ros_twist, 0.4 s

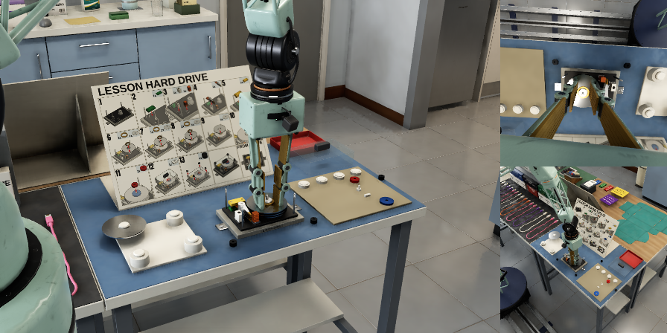R 757 148 55, 0 0 -100, -88 47 0, 31. Base. Camera -110 -517 665, 69 57 -44, 64 -77 0

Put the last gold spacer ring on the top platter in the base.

twist: {linear: {x: 0.000, y: 0.000, z: 0.000}, angular: {x: 0.00, y: 0.00, z: 0.00}}
gripper: {position: 0.046}
cmd_vel: {linear: {x: 0.000, y: 0.000}, angular: {z: 0.000}}
